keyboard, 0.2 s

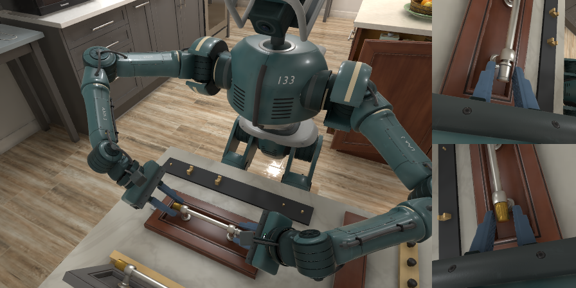R -117 579 439, 71 69 -16, -44 25 -86, 26. L 48 578 357, -50 64 58, 40 -42 81, 26. Base. Camera 627, -1 65 76, 100 2 0

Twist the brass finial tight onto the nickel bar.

R> w1 k21 j11 x17 L> r1 s1 i21 l10 x17
